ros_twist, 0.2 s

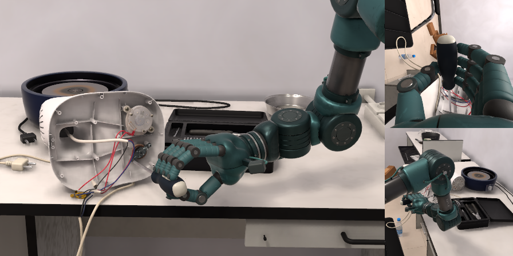R 386 428 82, -43 88 -21, 5 26 97, 24, tips 0 -24 145, 35 18 146, 12 19 145, -12 18 146, -35 16 146. Camera -571 403 510, 94 -1 -33, 0 -100 2

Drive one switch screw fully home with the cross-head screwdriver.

twist: {linear: {x: -0.004, y: 0.002, z: 0.004}, angular: {x: -0.16, y: -0.06, z: 0.01}}
gripper: {position: 0.009}
thumb: {thumb_x: 0.000, thumb_y: 0.000, thumb_z: 0.000}
index: {index_x: 0.000, index_y: 0.000, index_z: 0.000}
middle: {middle_x: 0.000, middle_y: 0.000, middle_z: 0.000}
ring: {ring_x: 0.000, ring_y: 0.000, ring_z: 0.000}
little: {little_x: 0.000, little_y: 0.000, little_z: 0.000}
